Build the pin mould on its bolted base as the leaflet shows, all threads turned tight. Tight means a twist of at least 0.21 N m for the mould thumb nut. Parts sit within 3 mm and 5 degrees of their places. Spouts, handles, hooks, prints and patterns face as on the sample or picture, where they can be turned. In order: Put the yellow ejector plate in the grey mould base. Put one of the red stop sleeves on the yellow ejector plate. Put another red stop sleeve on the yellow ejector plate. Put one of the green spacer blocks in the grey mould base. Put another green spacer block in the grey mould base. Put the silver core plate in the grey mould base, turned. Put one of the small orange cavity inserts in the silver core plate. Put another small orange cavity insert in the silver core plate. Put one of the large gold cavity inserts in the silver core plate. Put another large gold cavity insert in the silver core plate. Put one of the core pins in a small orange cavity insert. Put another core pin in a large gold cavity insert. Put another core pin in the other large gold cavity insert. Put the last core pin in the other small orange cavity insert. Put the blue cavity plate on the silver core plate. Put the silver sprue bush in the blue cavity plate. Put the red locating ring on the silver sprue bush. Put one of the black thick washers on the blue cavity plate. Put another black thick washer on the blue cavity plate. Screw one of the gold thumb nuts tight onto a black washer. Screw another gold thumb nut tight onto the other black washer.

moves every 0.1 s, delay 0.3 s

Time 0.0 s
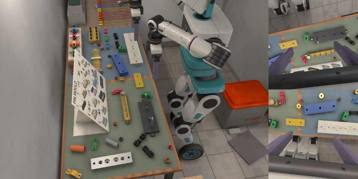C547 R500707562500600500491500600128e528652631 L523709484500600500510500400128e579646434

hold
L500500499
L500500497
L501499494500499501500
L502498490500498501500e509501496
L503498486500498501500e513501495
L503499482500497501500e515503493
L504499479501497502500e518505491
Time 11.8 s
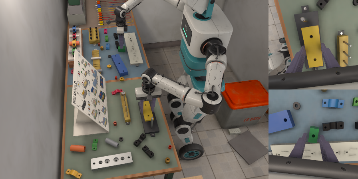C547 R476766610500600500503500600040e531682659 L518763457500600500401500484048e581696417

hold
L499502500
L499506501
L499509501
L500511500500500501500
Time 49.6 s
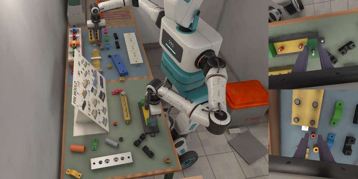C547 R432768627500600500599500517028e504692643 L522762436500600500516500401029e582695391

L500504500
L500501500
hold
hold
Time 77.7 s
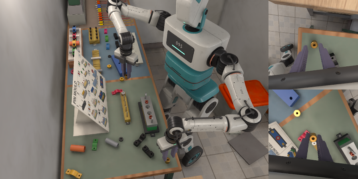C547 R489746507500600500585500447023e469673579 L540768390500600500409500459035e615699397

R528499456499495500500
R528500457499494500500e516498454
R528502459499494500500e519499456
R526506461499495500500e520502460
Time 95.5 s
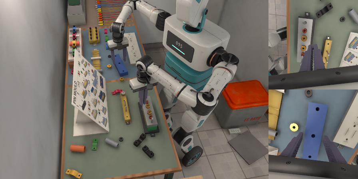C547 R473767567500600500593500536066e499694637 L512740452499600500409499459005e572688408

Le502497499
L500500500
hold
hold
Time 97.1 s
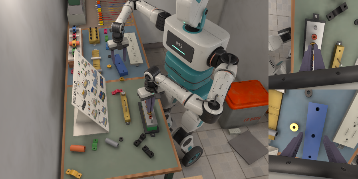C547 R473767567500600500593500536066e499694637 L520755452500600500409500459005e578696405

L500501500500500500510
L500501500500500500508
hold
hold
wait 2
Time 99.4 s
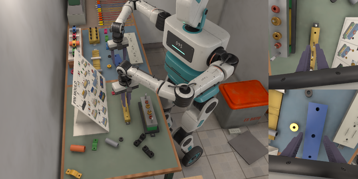C547 R473767567500600500593500536066e499694637 L488756463501600500409501459016e553695425

hold
L500501500
L500506500
L500511501
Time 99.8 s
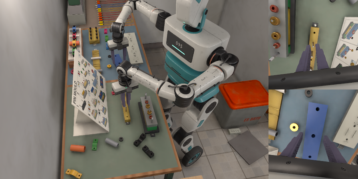C547 R473767567500600500593500536066e499694637 L488756463500600500409500459016e553695425

L500512501
L500511500
L500507500
hold
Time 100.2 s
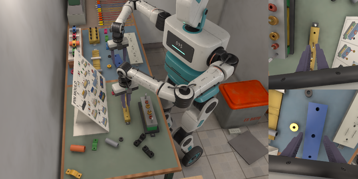C547 R473767567500600500593500536066e499694637 L488759464500600500409500459016e553696425

hold
L500499500500500500484
hold
hold
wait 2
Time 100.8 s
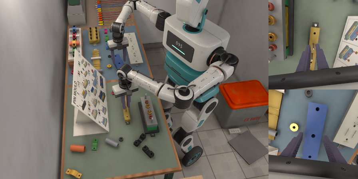C547 R473767567500600500593500536066e499694637 L488762464500600500409500459016e553698426

hold
L500499500
L500494500
L500487500
L502474500
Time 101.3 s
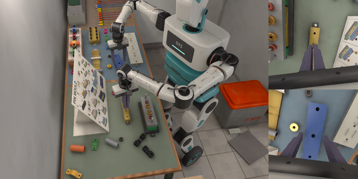C547 R473767567500600500593500536066e499694637 L488762464500600500409500459005e553698426

L506463500
L517460500e509478490
L531465499
L542478498
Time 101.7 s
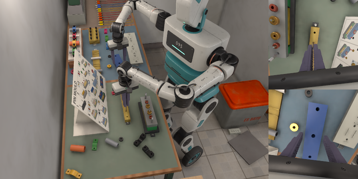C547 R473767567500600500593500536066e499694637 L488755464500600500409500459005e553695425

L548491498
L545498499
L537501500e521496484
L525502500e515491490
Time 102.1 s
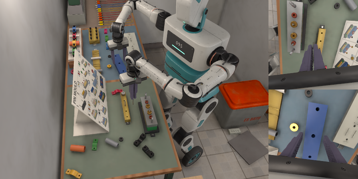C547 R473767567500600500593500536066e499694637 L500741463499600500409499459005e560688418

L514501500e510491494
L507501500e505496497
Le502497499
hold
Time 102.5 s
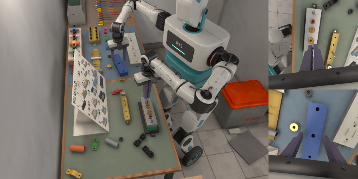C547 R473767567500600500593500536066e499694637 L516740463499600500409499459005e569686410

hold
L500503500
L500506499
L500509499
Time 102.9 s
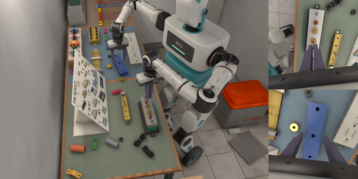C547 R473767567500600500593500536066e499694637 L518740463500600500409500459005e571684410

L500512500
L500518500
L499523500
L500524500
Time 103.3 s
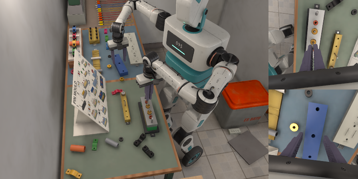C547 R473767567500600500593500536066e499694637 L518743462500600500409500459005e571686410

L500521500
L500514500
L500508500
L500504500
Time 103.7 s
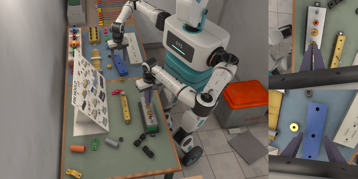C547 R473767567500600500593500536066e499694637 L518752463500600500409500459005e571691409

hold
hold
L500501500500500500510
L500501500500500500508
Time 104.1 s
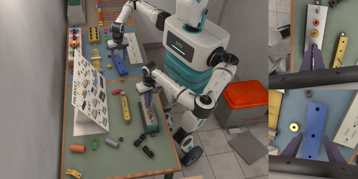C547 R473767567500600500593500536066e499694637 L518756463500600500409500459005e571693409

hold
hold
L500497500
L500491500
L497486501
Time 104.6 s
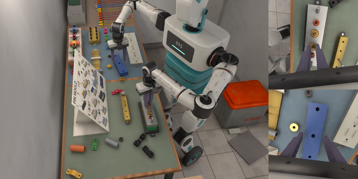C547 R473767567500600500593500536066e499694637 L518757463500600500409500459013e571693409

L490482503
L480487507
L468500511
L459508514500500500503
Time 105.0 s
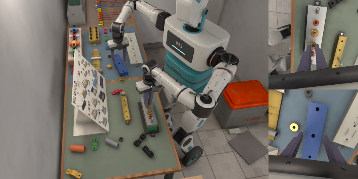C547 R473767567500600500593500536066e499694637 L517753463500600500409500459013e571692409

L454511515
L457511514
L464510512
L473507509e485499520
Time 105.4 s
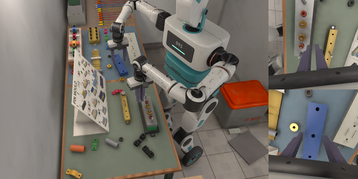C547 R473767567500600500593500536066e499694637 L504751467500600500409500459013e560691417

L483505505
L491503502
L496501501
hold
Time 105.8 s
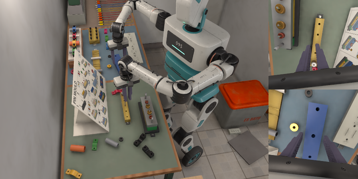C547 R473767567500600500593500536066e499694637 L488756472501600500409501459016e550692429

L500500500
hold
L500502500
L500504501
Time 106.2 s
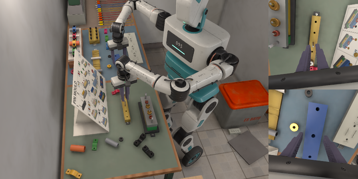C547 R473767567500600500593500536066e499694637 L486756473500600500409500459016e548692431

L500507501
L500511501
L500512500
L500508500
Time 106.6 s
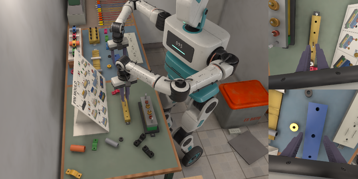C547 R473767567500600500593500536066e499694637 L486757473500600500409500459016e548692431

L500504500
L500502500
hold
hold
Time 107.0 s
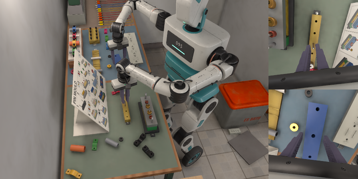C547 R473767567500600500593500536066e499694637 L486761473500600500409500459016e548695431

L500500500500500500484
hold
hold
hold
hold
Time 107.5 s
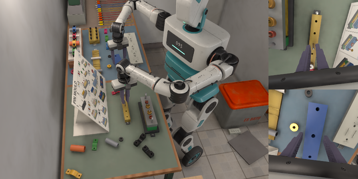C547 R473767567500600500593500536066e499694637 L486762473500600500409500459016e548695431

hold
L500496500
L500490500
L501482498
L504473496
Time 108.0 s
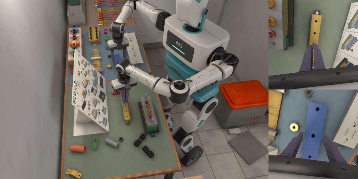C547 R473767567500600500593500536066e499694637 L486762473500600500409500459005e548695431

L513471489
L526479479
L535485471e530491466
L539488467
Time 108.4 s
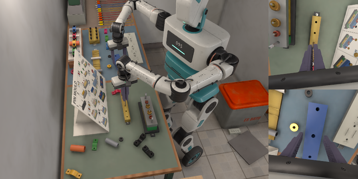C547 R473767567500600500593500536066e499694637 L487754473500600500409500459005e549691430

L541489466
L541489466
L537489469
L531491474
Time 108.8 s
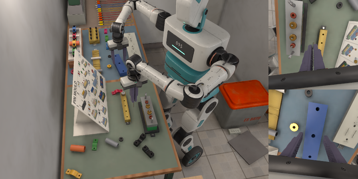C547 R473767567500600500593500536066e499694637 L501746461499600500409499459005e561688416

L523494481
L515496488
L508498493
hold
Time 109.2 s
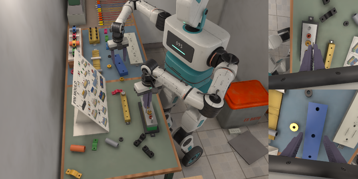C547 R473767567500600500593500536066e499694637 L517741447499600500409499458005e578687405

hold
hold
L500500500
R500501500
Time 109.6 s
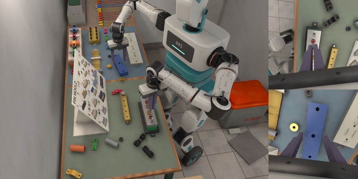C547 R473767567500600500593500536066e499694637 L521740444500600500409500459005e583687403

R500505500 L500503500e501496500
R500509500 L500506499e502500499
R500514500 L501509499e502503499
R500518500 L500512500e501507499
R500515500 L499518500e501509499
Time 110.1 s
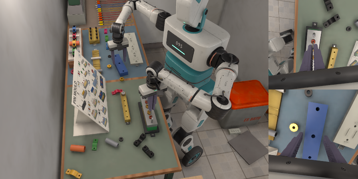C547 R473768567500600500593500536066e499694637 L521741444500600500409500459005e583686403

R500510500 L500523500
R500505501500501501500 L500524500
L500520500
L500515500
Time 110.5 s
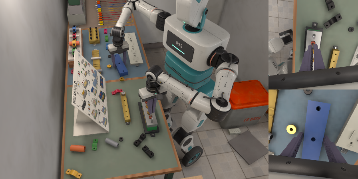C547 R473775567500600500593499536066e498694636 L521748444500600500409500459005e583689403

L500509500
L500504500
hold
hold
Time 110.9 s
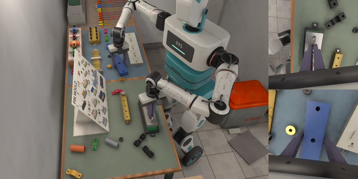C547 R473776567500600500594500535066e499694636 L521756444500600500409500459005e584693402

R500500500500500500460 L500501500500500500510
R500500500500500500460 L500501500500500500508
R500500499500500500460
hold
R500500500500500500460
R500500500500500500490
R500497500500500500490 L500497500
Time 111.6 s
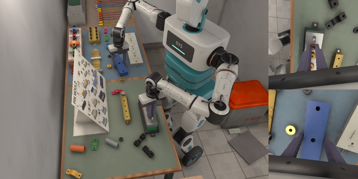C547 R473775567500600500594500535056e498694636 L521757444500600500409500459013e584694402

R500491500500500500490 L500492500
R501480497 L499483498
R503468492 L497474495
R507461483 L490473487
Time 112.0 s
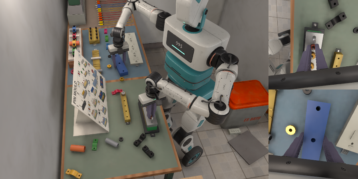C547 R473775567500600500594500535056e498694636 L521756444500600500409500459013e584694402

R512463470500501500500 L480480476
R516472460500502500500 L473488467
R518481454500503500500e464482463 L470494463e488494506
R519486452499503500500e465479457 L469497462e485494508
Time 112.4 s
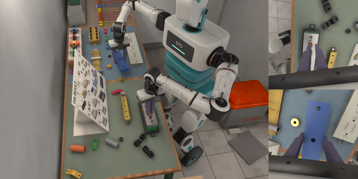C547 R476762562500600500594500535056e497693635 L518745440500600500409500459013e583690403

R519488452499502500500e468481453 L469498462e482496510
R520489452499502500500e472483449 L473499466
R520488452499503500500e477483445 L477499472
R520487452499503499500e483482444 L483499479
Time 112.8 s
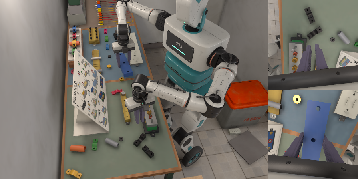C547 R484754542499600501595500531056e481686619 L504743423501600501409501459013e577687406

R520487451499502499500 L489499487
R520488452499502500500 L494500493
R520488452499502500500 L498500497
R520487452499502500500
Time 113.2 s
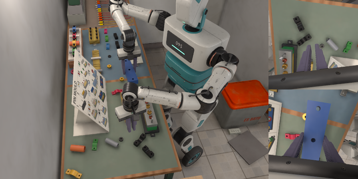C547 R493750520500600501596500526056e470678594 L495742412501600501409501459013e570686410

R520487452499503500500
R520488452499503500500e510489450
R520488453499502500500e514490451
R519487452499502500500e517492453
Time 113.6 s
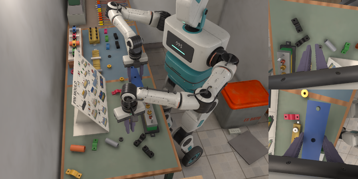C547 R503745496500600501598500522056e470672563 L494742411500600500409500459013e569686411

R519487452499503500500e520494455
R518488454e522496458
R518490457499502500500e523497462
R515496464
